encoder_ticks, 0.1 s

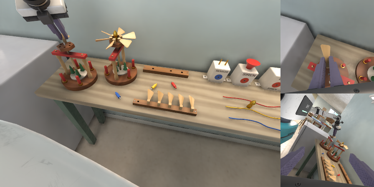R joints -6 51 34 108 -37 94 -85, 327 -279 264, 8 99 -7, 90 -4 43, 128. L joints 117 79 -100 97 -110 89 57, 501 561 222, 39 35 -85, 67 -74 0, 11. Torso joints 261. Base. Head 24 49. Camera 141 32 467, 60 27 -75, 41 -91 0
1980,2629,2430,3271,1622,3115,1084,128,3382,2950,908,3152,796,3057,2695,11,261,0,0,2048,2326,2602

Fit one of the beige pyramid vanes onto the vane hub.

1980,2630,2429,3271,1621,3114,1084,128,3381,2951,907,3153,795,3056,2696,26,261,0,0,2048,2326,2602
